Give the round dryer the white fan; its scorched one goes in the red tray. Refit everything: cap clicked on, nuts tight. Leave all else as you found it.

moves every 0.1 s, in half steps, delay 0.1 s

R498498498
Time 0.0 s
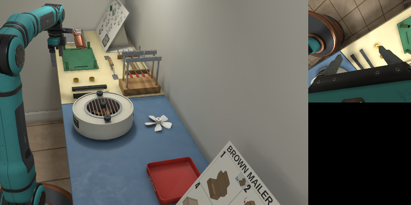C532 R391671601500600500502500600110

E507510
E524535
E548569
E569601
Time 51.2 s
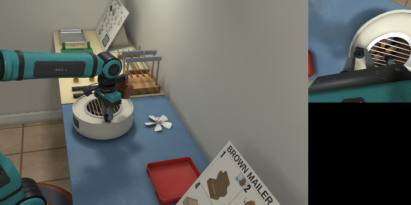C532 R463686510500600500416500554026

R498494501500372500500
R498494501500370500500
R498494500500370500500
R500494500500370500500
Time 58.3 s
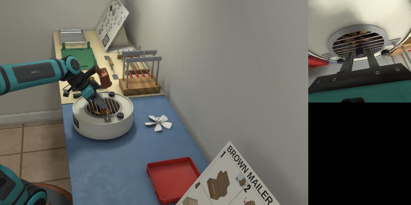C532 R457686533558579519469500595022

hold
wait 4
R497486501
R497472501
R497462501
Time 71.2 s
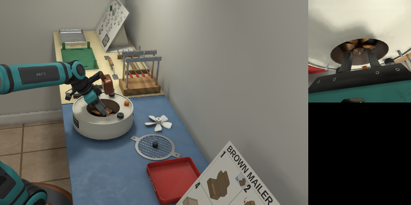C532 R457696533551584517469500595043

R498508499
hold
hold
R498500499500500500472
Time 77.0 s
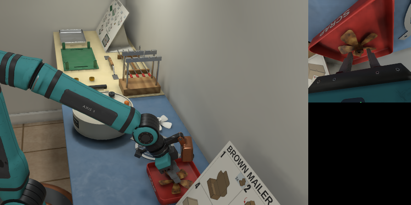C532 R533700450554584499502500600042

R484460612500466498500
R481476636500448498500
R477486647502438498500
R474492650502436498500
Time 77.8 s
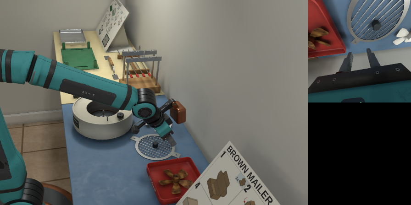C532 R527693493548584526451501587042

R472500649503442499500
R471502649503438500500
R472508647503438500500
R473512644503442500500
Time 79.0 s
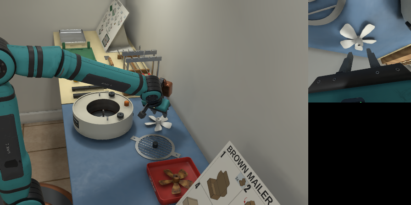C532 R519698539525583550411500545042

hold
hold
R499498498
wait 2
R495508498
R492522497
R493532499
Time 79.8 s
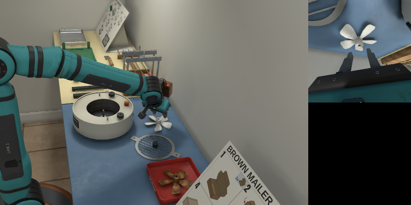C532 R518699539525583550411500545042

R495536498
R497528499
R497518499
hold
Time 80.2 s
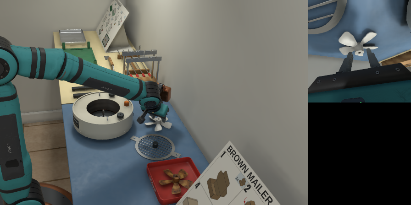C532 R518705539525583550411500545042

R499502498
hold
R499498498500500500473
hold
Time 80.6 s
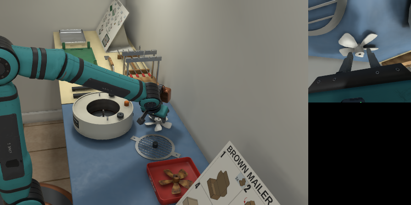C532 R518705539525583550411500545042

hold
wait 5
R497488499
R497472499500502500500
R495438498500510500500
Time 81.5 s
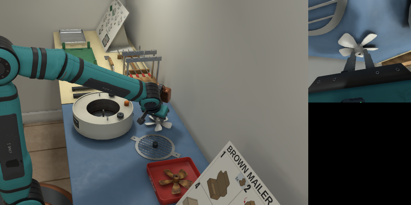C532 R518705539525583550411500545024

R488406495500522500500
R469382493500532500500
R447376491500540500500
R418390490502544499500
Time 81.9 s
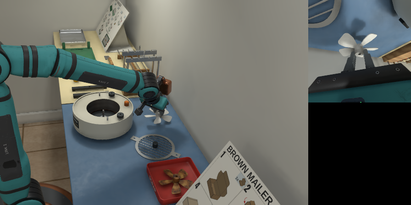C532 R516690539531583546417500556024

R396412488502546499500
R378438486502544499500
R367460487500542500500
R362478486500540500500
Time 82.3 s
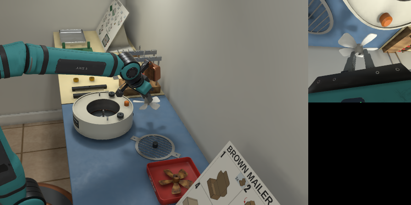C532 R498676537542583537434500575024

R359492485500540500500
R362500485500540500500
R366506487499542502500
R375518489501538503500
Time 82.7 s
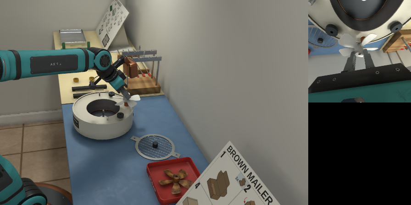C532 R475675535550583526453501588024

R385530490501530503500
R417538491501520503500
R453538495499510502500
R483530500
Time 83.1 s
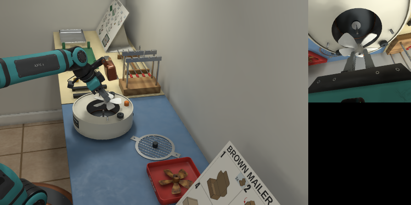C532 R458679533553583518469500595024

R495520503
hold
hold
hold
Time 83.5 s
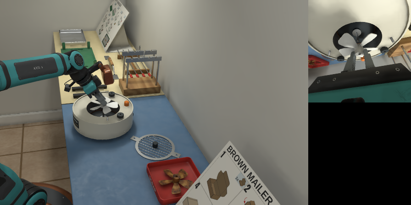C532 R457683533553583517469500595024

R498498499
hold
R498500499
R498506499
R498510499
R497512501
R497512501
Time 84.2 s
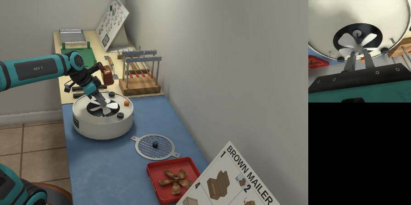C532 R457684533553583517469500595024

R497512501
R498514499
R498514499
R498514499
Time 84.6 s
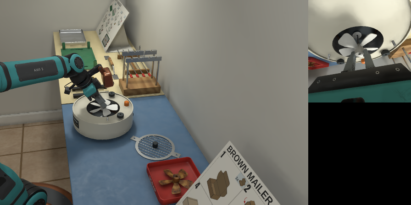C532 R457687533553583517469500595024

R500512500
R500512500
R498512499
R498512499
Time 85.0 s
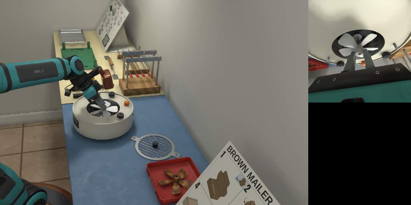C532 R457689533553583517469500595024

R498512499
R498512499
R498514499
R498514499
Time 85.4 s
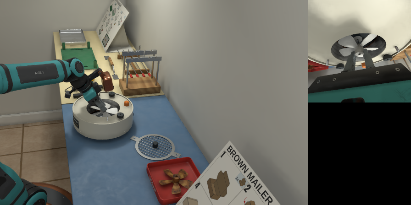C532 R457691533553583517469500595024

R498514499
R498512499
R498512499
R498512499
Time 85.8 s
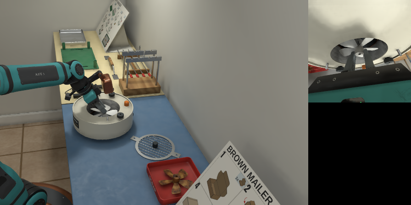C532 R457694533553583517469500595024

R500512500
R500512500
R498512499
R498512499
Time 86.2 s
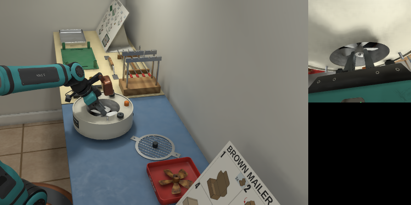C532 R457696533553583517469500595024

R498510499
hold
hold
R498500499500500500518
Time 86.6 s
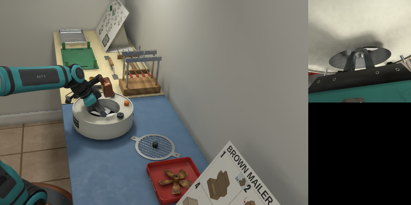C532 R457697533553583517469500595024

hold
hold
hold
hold
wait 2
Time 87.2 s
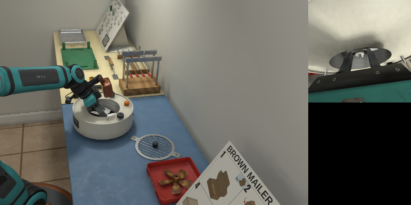C532 R457698533553583517469500595042

hold
hold
hold
R499498502
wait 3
R497480501
R497460501
R498444499
R502436501
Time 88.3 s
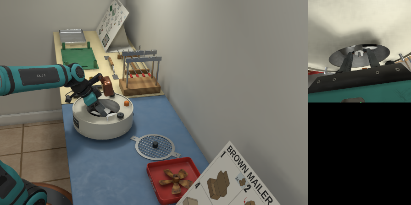C532 R457694533553583517469500595042

R519420506
R542408514501500498500
R580422526501500496500
R608452537501500496497
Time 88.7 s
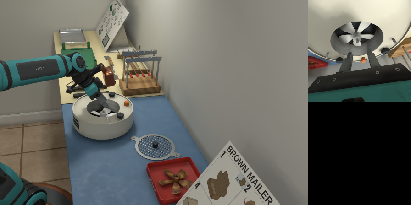C532 R461681534553583518469499595042

R614488537499500496500
R598512534501500496500
R563518520
R529514509
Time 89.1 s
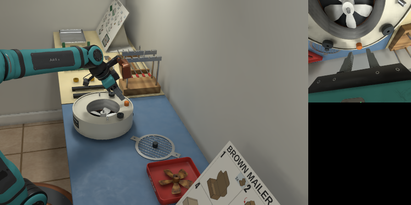C532 R479679540554582518469500595039

hold
hold
hold
hold
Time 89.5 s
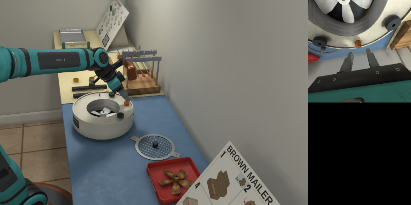C532 R481680541555582518469500595039

R498512499
R498524499
R498534499
R498536499
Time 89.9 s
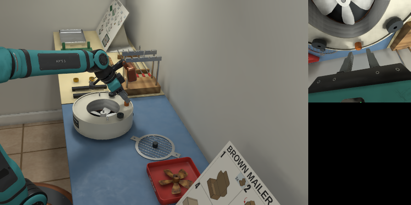C532 R481683541555582518469500595039

R498528499
R498520499
hold
hold
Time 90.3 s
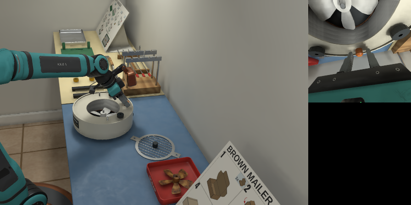C532 R481688541555582518469500595039

hold
R498498499501500498472
hold
hold
hold
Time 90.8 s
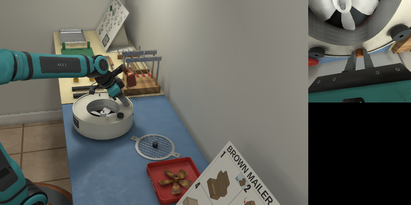C532 R481688541555581518469500595021

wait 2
R498488499
R494478498
R470468490
R439468480
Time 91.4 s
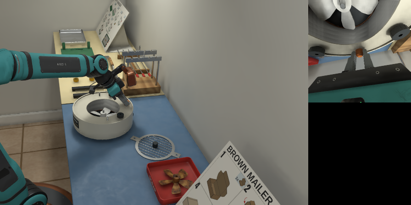C532 R481686541555581518469500595021

R407476468
R392488463
R394508463
R407524470
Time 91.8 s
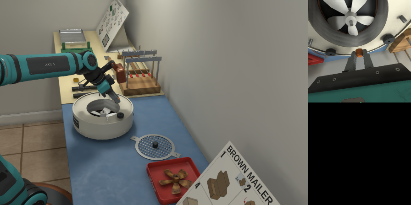C532 R466682536556581518469500595021

R437532480
R467532491
R488524498
R497514501
